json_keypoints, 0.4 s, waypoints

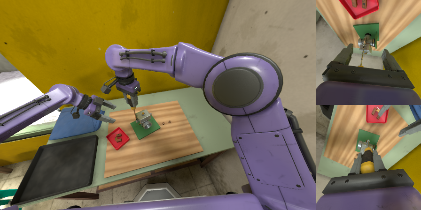R 489 96 275, 0 0 -100, 56 83 0, 30. L 487 212 198, 9 -64 -77, 99 14 0, 85. Base. Camera 128 -5 642, 67 -4 -74, -7 -100 0
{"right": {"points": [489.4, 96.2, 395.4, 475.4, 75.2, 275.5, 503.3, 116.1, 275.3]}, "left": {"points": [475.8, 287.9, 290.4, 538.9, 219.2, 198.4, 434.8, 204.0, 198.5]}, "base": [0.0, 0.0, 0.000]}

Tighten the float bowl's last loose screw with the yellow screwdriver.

{"right": {"points": [487.4, 93.4, 393.4, 477.2, 92.9, 273.4, 497.2, 94.7, 273.4]}, "left": {"points": [477.3, 287.4, 290.4, 540.3, 218.7, 198.4, 436.3, 203.5, 198.5]}, "base": [0.0, 0.0, -0.001]}
